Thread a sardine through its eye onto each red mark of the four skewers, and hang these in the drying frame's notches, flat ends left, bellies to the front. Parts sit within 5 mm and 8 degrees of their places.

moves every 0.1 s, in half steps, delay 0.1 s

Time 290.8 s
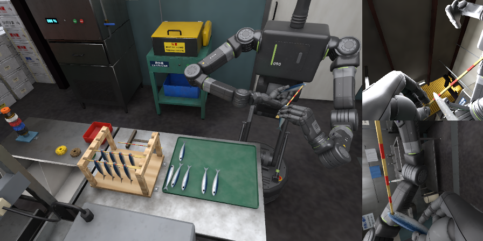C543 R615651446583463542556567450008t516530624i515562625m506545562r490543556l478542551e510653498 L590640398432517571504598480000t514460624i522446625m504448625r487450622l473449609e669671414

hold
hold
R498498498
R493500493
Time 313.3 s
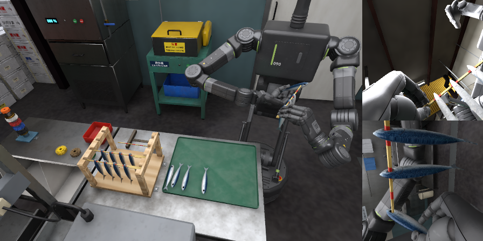C543 R617652449581468550556567451007t518531624i515561625m507545562r490543556l478542551e510653495 L590640399432517571504598480000t515460624i520446625m505448625r487450621l473449609e669671414

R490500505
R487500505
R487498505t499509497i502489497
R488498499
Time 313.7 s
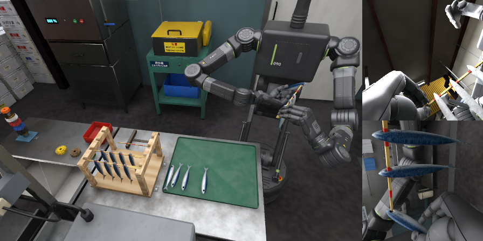C543 R615652450581468550556567451007t518531624i515561626m507545562r490543556l478542551e510652498 L590640399432517571504598480000t515460624i520446625m505448625r487450621l473449609e669671414

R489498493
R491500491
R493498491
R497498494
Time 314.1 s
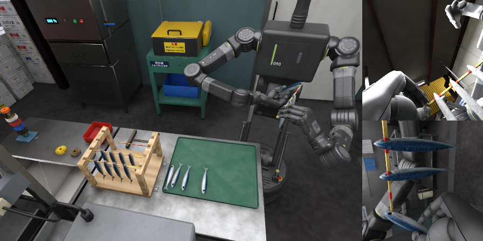C543 R612652448581468550556567451007t517531624i516561626m507545562r490543556l478542551e509652498 L590640399432517571504598480000t515460624i520446625m505448625r487450621l473449609e669671414

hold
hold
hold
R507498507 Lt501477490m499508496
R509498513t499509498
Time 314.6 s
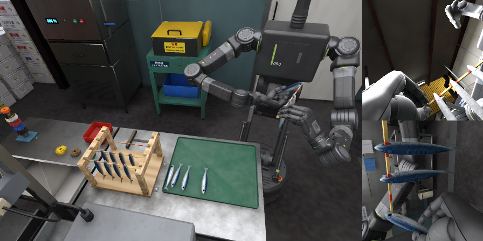C543 R613652448581468550556567451007t517531624i516561626m507545562r490543556l478542551e509652497 L590640399432517571504598480000t515460624i520446625m505448625r487450621l473449609e669671414

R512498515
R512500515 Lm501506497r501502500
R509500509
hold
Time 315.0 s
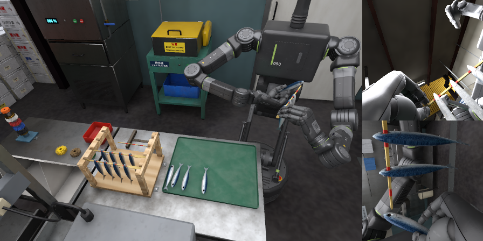C543 R614652450581468550556567451007t516530624i516560626m507545562r490543556l478542551e509653498 L590640399432517571504598480000t514460624i520446625m503448625r487449622l473449609e669671414

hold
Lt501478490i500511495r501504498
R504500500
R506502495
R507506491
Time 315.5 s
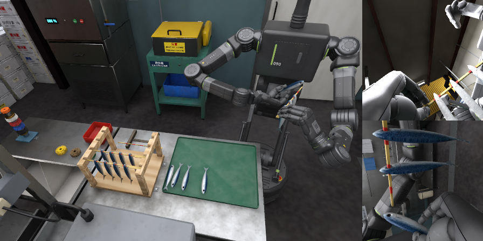C543 R615653450581468550556567451007t516530624i516560626m507545562r490543556l478542551e510653498 L590640399432517571504598480000t514460624i520446625m504448625r488449622l473449609e669671414

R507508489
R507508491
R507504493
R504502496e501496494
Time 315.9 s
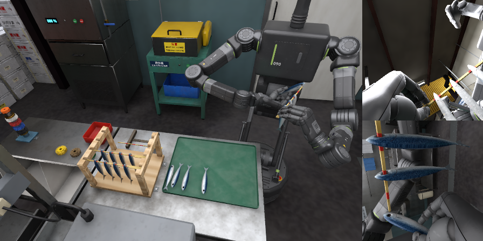C543 R616654448581468550556567451007t516530624i516560626m507545562r490543556l478542551e511654496 L590640399432517571504598480000t514460624i521446625m504448625r488449622l473449609e669671414

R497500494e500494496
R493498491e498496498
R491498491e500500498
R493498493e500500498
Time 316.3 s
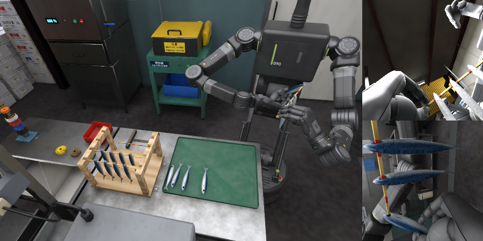C543 R615655446581468550556567451007t515530624i516560626m507545562r490543556l478542551e511653495 L590640399432517571504598480000t514460624i521446625m504448625r488449622l473449609e669671414

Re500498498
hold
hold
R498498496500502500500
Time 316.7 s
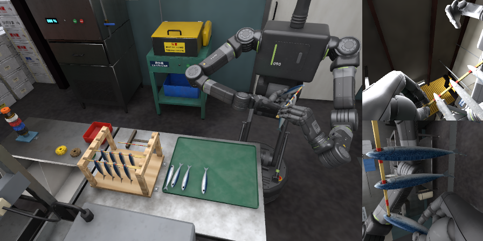C543 R614655445581468550556567451007t515530624i516560626m507545562r490543556l478542551e511653495 L590640399432517571504598480000t514460624i521446625m504448625r488449622l473449609e669671414

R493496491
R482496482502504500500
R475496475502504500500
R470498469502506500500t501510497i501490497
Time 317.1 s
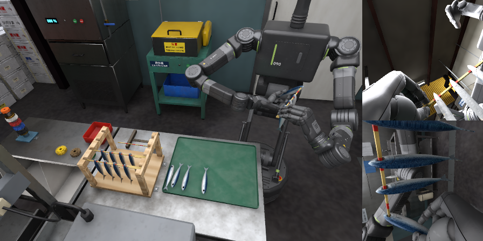C543 R611654442582468547555567451007t515530624i516560626m507545562r490543556l478542551e511653495 L590640399432517571504598480000t514460624i521446625m504448625r488450622l473449609e669671414

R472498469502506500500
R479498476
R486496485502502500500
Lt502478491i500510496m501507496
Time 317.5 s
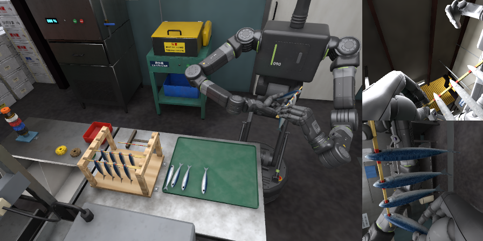C543 R606654437583467545554568450007t516531624i515561626m507545562r490543556l478542551e511653495 L590640399432517571504598480000t514460624i521446625m504448625r488450622l473449609e669671414

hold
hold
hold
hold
